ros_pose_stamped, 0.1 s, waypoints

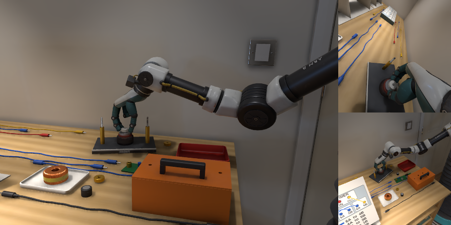R 569 -552 887, 0 0 -100, 87 -49 0, 28, tips 16 25 125, 24 68 125, 6 68 125, -10 41 59, -22 42 53. Base. Camera 454 262 1138, -4 -97 -23, -100 3 3
pose: {position: {x: 0.5690, y: -0.5523, z: 0.8871}, orientation: {x: -0.864, y: -0.504, z: -0.002, w: 0.001}}
gripper: {position: 0.0276}
thumb: {thumb_x: 0.0156, thumb_y: 0.0252, thumb_z: 0.1246}
index: {index_x: 0.0242, index_y: 0.0679, index_z: 0.1254}
middle: {middle_x: 0.0056, middle_y: 0.0678, middle_z: 0.1252}
ring: {ring_x: -0.0098, ring_y: 0.0407, ring_z: 0.0587}
little: {little_x: -0.0223, little_y: 0.0416, little_z: 0.0531}
base: {forward: 0.0000, left: 0.0000, turn_left: 0.000}

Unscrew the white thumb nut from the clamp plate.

pose: {position: {x: 0.5704, y: -0.5522, z: 0.8870}, orientation: {x: -0.993, y: -0.116, z: 0.001, w: -0.001}}
gripper: {position: 0.0281}
thumb: {thumb_x: 0.0146, thumb_y: 0.0252, thumb_z: 0.1245}
index: {index_x: 0.0240, index_y: 0.0685, index_z: 0.1252}
middle: {middle_x: 0.0066, middle_y: 0.0686, middle_z: 0.1252}
ring: {ring_x: -0.0098, ring_y: 0.0404, ring_z: 0.0635}
little: {little_x: -0.0210, little_y: 0.0387, little_z: 0.0582}
base: {forward: -0.0002, left: 0.0006, turn_left: 0.000}
